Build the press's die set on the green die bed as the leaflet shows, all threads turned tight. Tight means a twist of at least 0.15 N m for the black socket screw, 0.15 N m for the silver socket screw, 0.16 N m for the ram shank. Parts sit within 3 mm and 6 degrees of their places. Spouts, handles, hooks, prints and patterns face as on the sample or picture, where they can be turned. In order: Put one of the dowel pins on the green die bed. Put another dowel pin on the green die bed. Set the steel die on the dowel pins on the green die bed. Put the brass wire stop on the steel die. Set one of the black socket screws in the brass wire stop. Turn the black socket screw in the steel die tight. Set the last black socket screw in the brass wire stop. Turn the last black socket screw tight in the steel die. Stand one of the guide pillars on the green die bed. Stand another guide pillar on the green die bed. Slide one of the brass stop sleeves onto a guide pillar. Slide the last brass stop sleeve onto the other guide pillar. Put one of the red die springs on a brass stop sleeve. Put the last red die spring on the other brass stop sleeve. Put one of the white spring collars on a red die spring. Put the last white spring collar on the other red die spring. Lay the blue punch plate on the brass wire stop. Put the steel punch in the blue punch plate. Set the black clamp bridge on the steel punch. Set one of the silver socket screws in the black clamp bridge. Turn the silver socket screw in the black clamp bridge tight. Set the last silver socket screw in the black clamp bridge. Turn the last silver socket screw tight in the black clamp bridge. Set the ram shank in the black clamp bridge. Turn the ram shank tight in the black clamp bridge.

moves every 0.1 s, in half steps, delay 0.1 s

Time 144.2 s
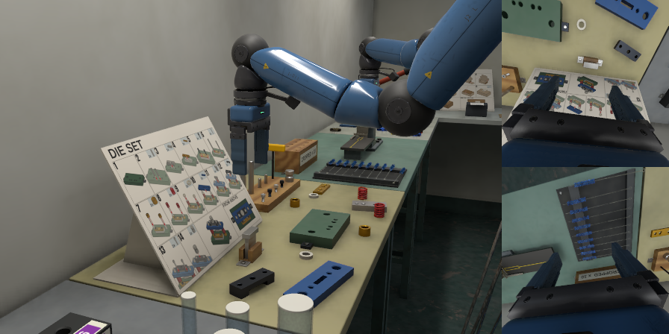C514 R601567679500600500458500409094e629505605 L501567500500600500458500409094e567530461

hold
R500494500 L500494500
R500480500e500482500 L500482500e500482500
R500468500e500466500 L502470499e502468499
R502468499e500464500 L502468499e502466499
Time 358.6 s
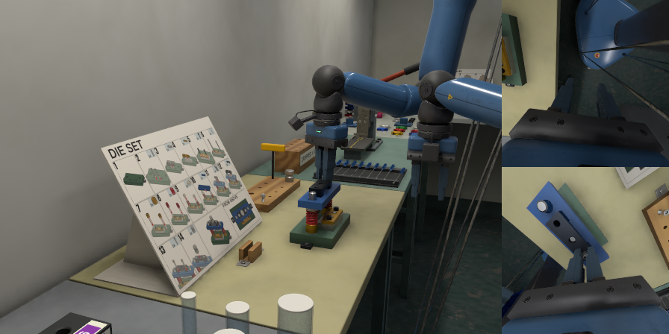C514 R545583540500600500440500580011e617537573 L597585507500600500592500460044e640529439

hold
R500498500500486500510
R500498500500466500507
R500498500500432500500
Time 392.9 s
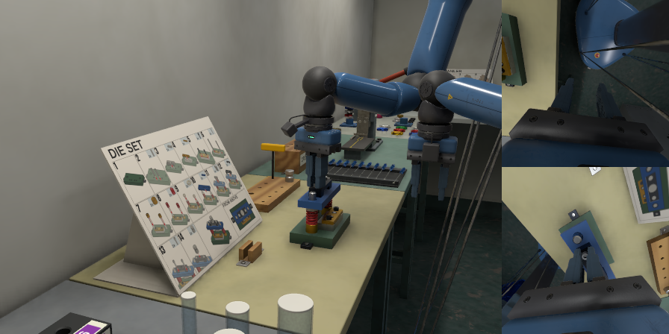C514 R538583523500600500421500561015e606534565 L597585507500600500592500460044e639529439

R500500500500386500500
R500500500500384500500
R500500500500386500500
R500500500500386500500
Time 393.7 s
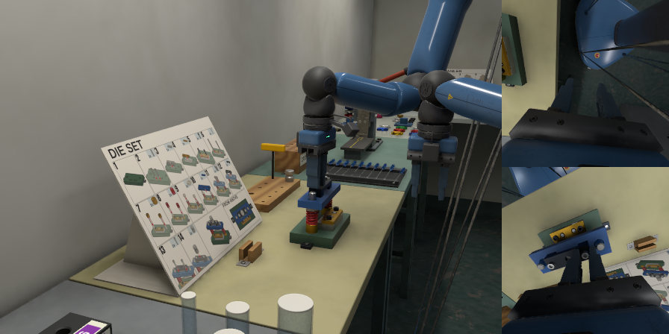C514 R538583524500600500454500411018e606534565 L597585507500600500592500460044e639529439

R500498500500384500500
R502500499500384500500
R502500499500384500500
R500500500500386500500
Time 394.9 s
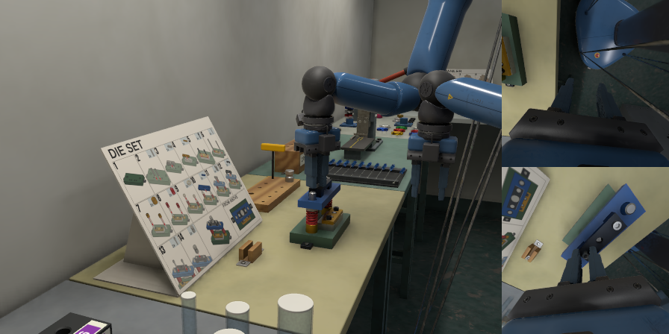C514 R538583523500600500581500558018e606533564 L597585507500600500592500460044e640529439

R500498500498386501500
R500498500498396501482
R501500502
R501500502501508502500
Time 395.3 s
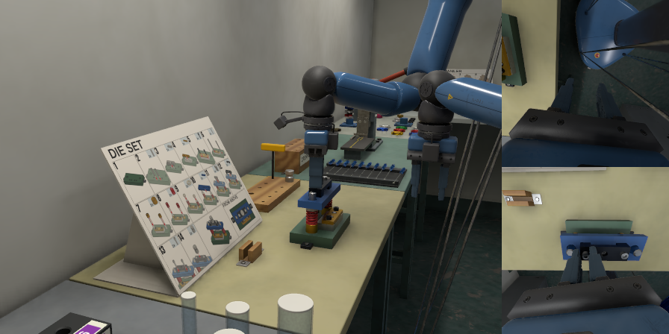C514 R538583523500600500517500599018e606533565 L597585507500600500592500460044e639529439

R500500500500562500500
R500500500500600500500
R500500500500614500500
R500500500500616500500
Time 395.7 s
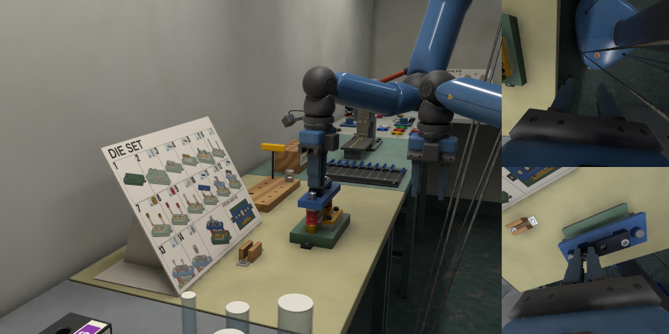C514 R538583524500600500565500576012e607534565 L597585507500600500592500460044e639529439

R500500500500614500500
R500500500500614500500
R500500500500616500500
R499500498500616500500
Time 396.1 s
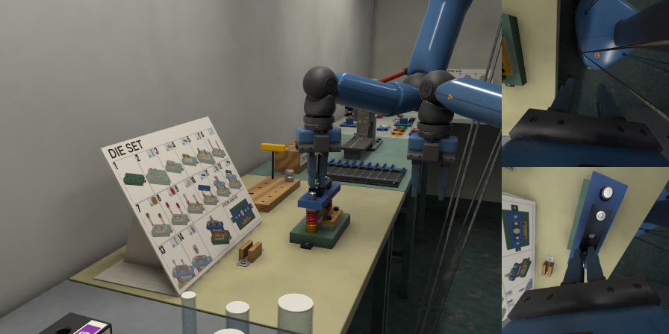C514 R538583524500600500600500498012e607534565 L597585507500600500592500460044e640529439

R499498498500614500500
R499498498500614500500
R499498498500616500500
R499498498500616500500
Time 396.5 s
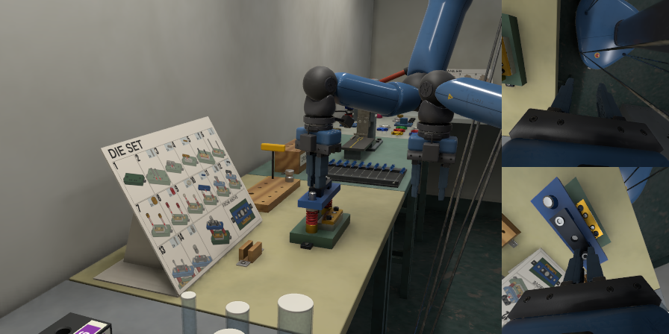C514 R539583524500600500562500421012e607534565 L597585507500600500592500460044e640530439

R497498499500616500500
R497498499500616500500
R498498501500616500500
R498498501500616500500
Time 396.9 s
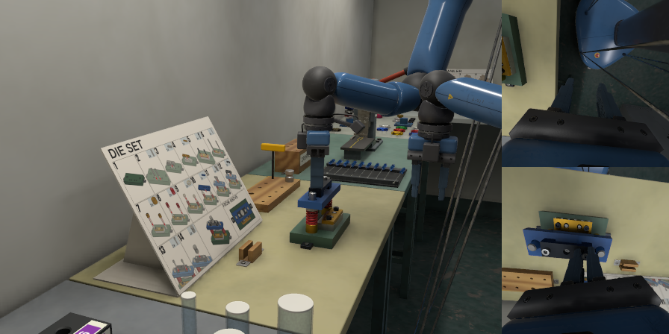C514 R539583524500600500477500403012e606533564 L597585507500600500592500460044e640529439

R498498501501614502500
R498498501501614502500
R498498501500616500500
R498498501500616500500
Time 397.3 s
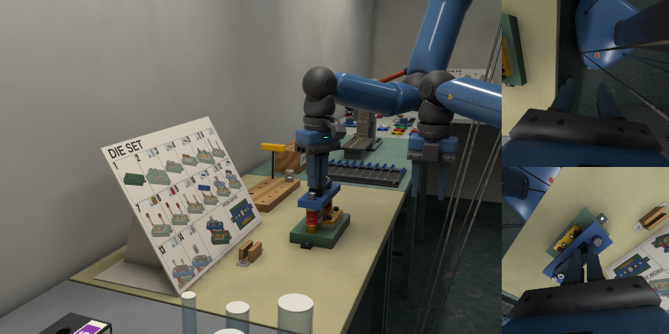C514 R539584523500600500410500456012e606533565 L597585507500600500592500460044e640529439

R498498501501616502500
R498498501501616502500
R498498501500614500500
R498498501500606500500
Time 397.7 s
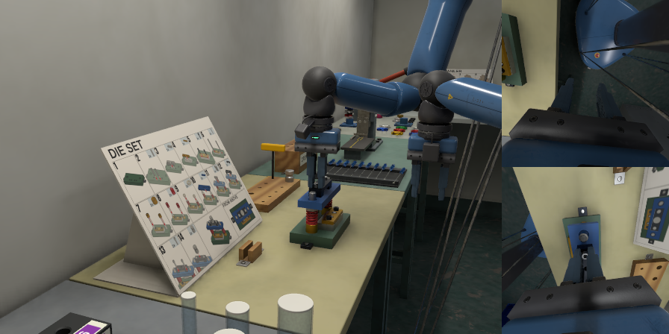C514 R538584523500600500409500542012e606533565 L597585507500600500592500460044e640529439

R500498500501566502500
R500498500501522502500
R500498500500504500500
hold
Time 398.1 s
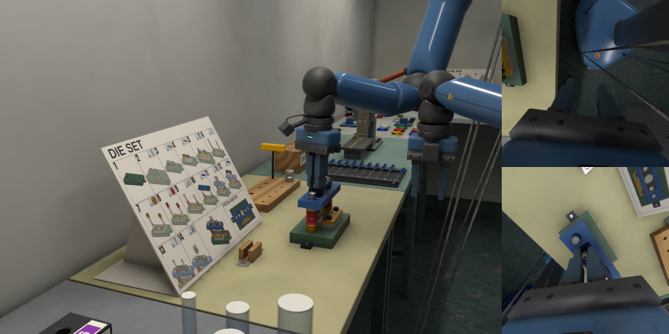C514 R538584523500600500433500574012e606534565 L597585507500600500592500460044e639529439

R500498500500498500510
R500498500500486500506
R500498500500468500500
R500498500501434502500
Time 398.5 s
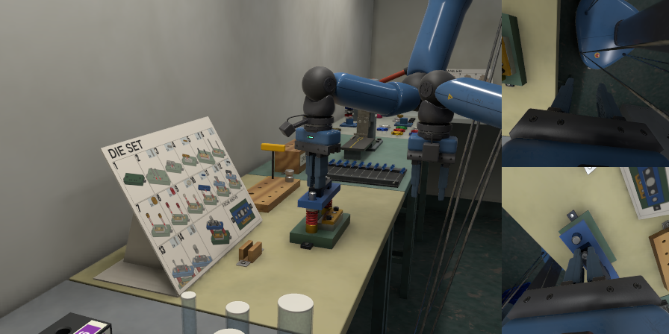C514 R538584523500600500428500569013e606533565 L597585507500600500592500460044e639529439

R501498502500400500500
R501500502500388500500
R500500500500386500500
R502500499500384500500
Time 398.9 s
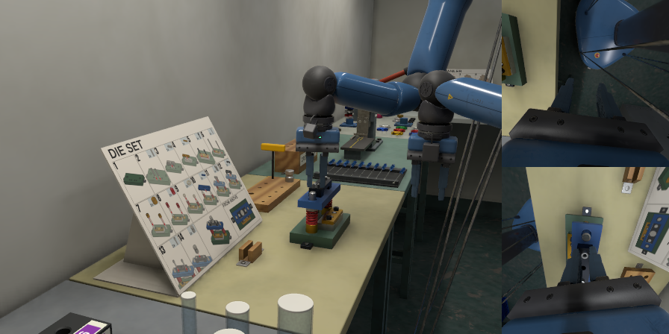C514 R538583524500600500400500502018e606534565 L597585507500600500592500460044e639529439

R500500500500384500500
R500500500500384500500
R500500500500386500500
R500500500500386500500
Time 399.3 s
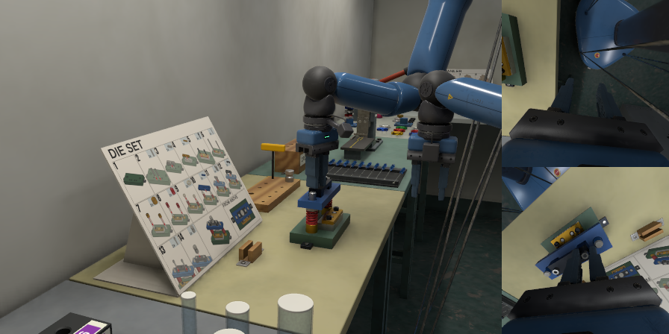C514 R538583523500600500436500423018e606534565 L597585507500600500592500460044e640529439

R501500502500384500500
R501498502500384500500
R500498500500384500500
R500500500500384500500
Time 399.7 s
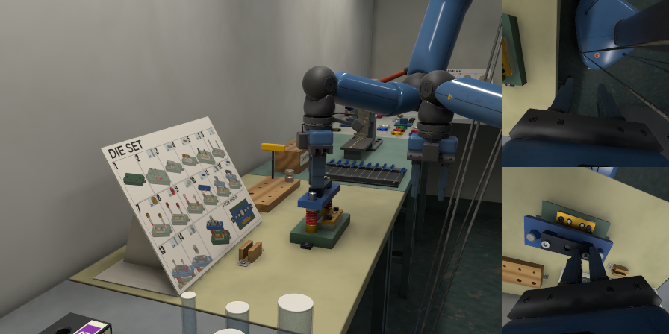C514 R538583524500600500519500402018e607534565 L597585507500600500592500460044e640529439

R500500500500384500500
R500500500500386500500
R500500500501386502500
R500500500501384502500
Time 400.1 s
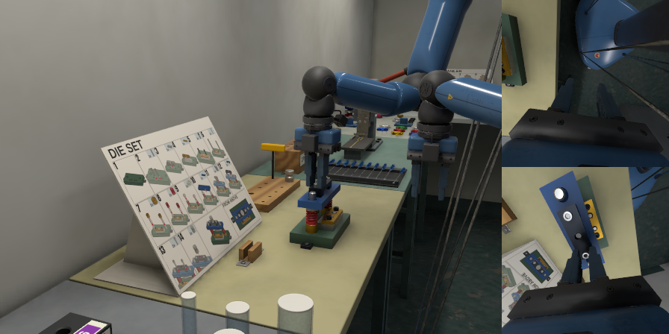C514 R538583524500600500588500453018e606534565 L597585507500600500592500460044e640529439

R502498499500384500500
R500498500500384500500
R500500500500386500500
R500500500500386500500
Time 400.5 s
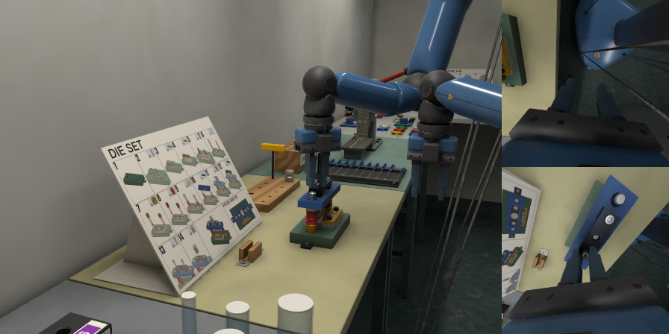C514 R538583524500600500592500539018e606534565 L597585507500600500592500460044e639529439

R500500500500384500500
R500500500500384500500
R500500500500384500500
R500498500500384500500
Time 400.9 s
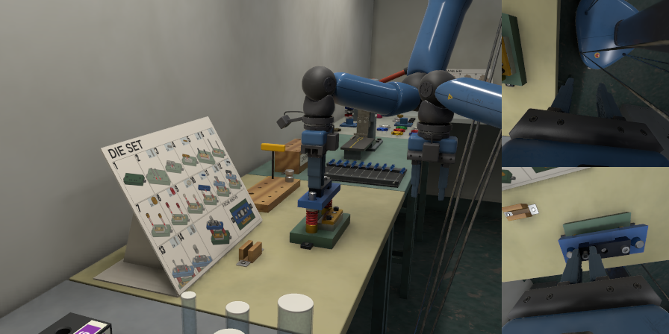C514 R538583524500600500528500596018e606533565 L597585507500600500592500460044e639529439

R500498500500396500482
hold
R500500500500508500500
R500500500500562500500
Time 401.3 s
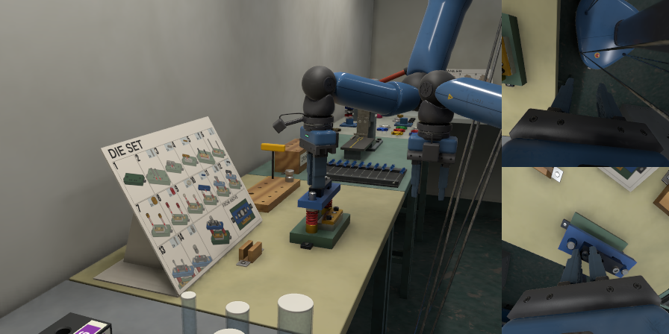C514 R538583524500600500473500596017e606533564 L597585507500600500592500460044e640529439

R500500500500596500500
R500500500500608500500
R500500500500610500500
R500500500500612500500
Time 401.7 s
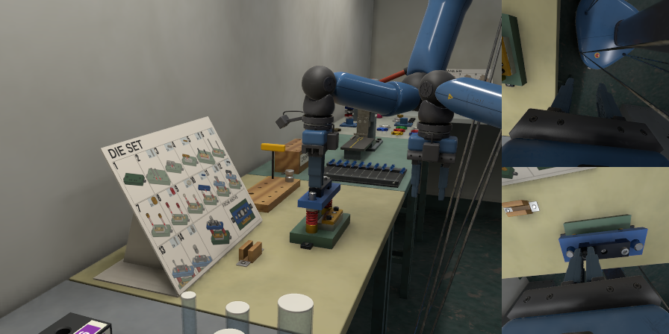C514 R538583524500600500543500590011e606533564 L597585507500600500592500460044e639529439

R500500500500612500500
R500500500500610500500
R500500500500610500500
R499500498500612500500
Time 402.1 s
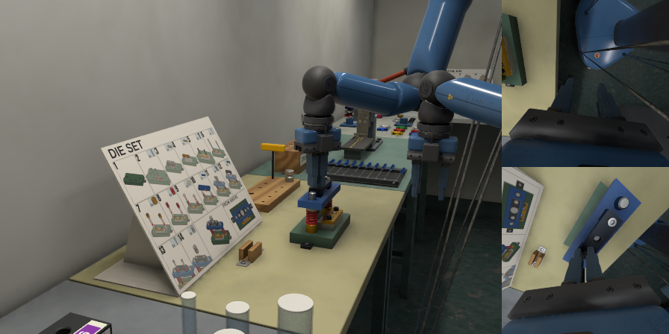C514 R538583524500600500596500526010e606534565 L597585507500600500592500460044e640529439

R499500498500612500500
R499500498500610500500
R499500498500612500500
R499500498500612500500
